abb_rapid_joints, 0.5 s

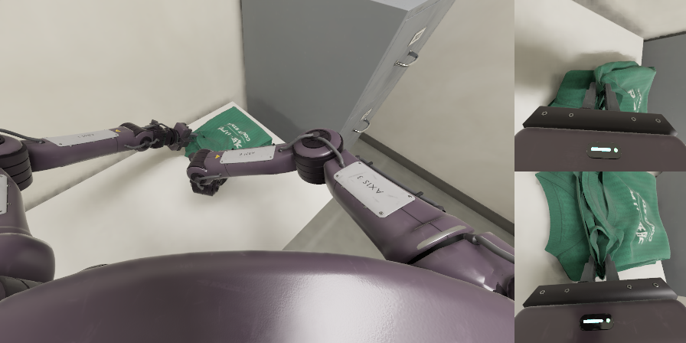R joints 72 -16 -109 65 -62 -56 -57, 522 148 61, 73 -3 -69, 47 -70 53, 15. L joints 82 49 -122 71 -6 6 -17, 683 290 63, 63 -34 -70, 41 -61 67, 15. Torso joints 773. Base. Head 0 58. Camera 125 3 669, 53 0 -85, 0 -100 0
T_ROB_R: MoveAbsJ [71.9,-16.0,-109.2,64.7,-62.3,-56.4,-57.1], vmax, fine, tool0;
T_ROB_R: g_MoveTo 15.4;
T_ROB_L: MoveAbsJ [82.2,48.9,-121.8,71.3,-6.3,5.8,-17.3], vmax, fine, tool0;
T_ROB_L: g_MoveTo 14.5;
Set_torso [773.0];
Set_base [0.0,0.0,0.0];
Set_head [0.0,58.0];

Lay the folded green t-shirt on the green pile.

T_ROB_R: MoveAbsJ [72.1,-15.6,-109.0,65.2,-61.9,-55.7,-57.1], vmax, fine, tool0;
T_ROB_R: g_MoveTo 18.1;
T_ROB_L: MoveAbsJ [82.7,48.7,-122.0,71.2,-7.6,5.7,-17.2], vmax, fine, tool0;
T_ROB_L: g_MoveTo 17.5;
